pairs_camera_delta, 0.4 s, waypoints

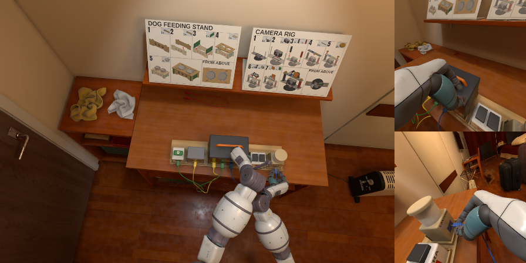R 436 230 1392, 12 -53 84, 99 15 -5, 0, tips 21 41 153, 25 68 155, 9 56 79. L 241 119 1310, 33 2 94, 70 66 -26, 8, tips 21 -38 153, 23 -78 155, 9 -54 93. Base. Camera 2181, 1 -38 -93

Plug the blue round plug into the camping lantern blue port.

R: position x=+0 y=+1 z=+4 rotation rx=-0.1 ry=+0.0 rz=+0.0 grip=-1 thumb thumb_x=+2 thumb_y=+11 thumb_z=-3 index index_x=+2 index_y=-13 index_z=-5 middle middle_x=+0 middle_y=+0 middle_z=+0 | L: position x=+1 y=+2 z=+9 rotation rx=+0.0 ry=-0.3 rz=+0.0 grip=+3 thumb thumb_x=-1 thumb_y=+3 thumb_z=+1 index index_x=+0 index_y=+0 index_z=+0 middle middle_x=+0 middle_y=+0 middle_z=+0 | base forward=+0 left=+0 turn_left=+0.0
